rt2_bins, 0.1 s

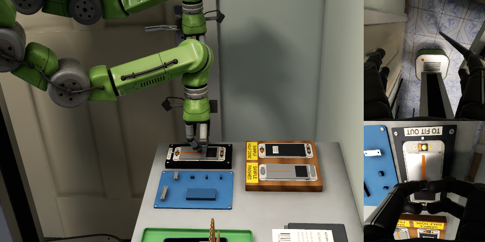R 496 -160 36, -2 -8 -100, 20 98 -9, 0, tips 0 0 147, 18 11 108, -18 11 108, -18 -11 108. L 528 115 168, 0 0 -100, 0 -100 0, 126, tips 18 74 147, 18 -74 147, -18 -74 147, -18 74 147. Camera 406 -1282 780, 4 86 -51, 99 -9 -8

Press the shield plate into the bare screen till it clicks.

0 128 128 126 128 128 128 255 128 128 128 128 128 128 128 128 128 128 128 128 128 128 128 128 128 128 0 128 128 128 128 128 128 128 128 128 128 128 128
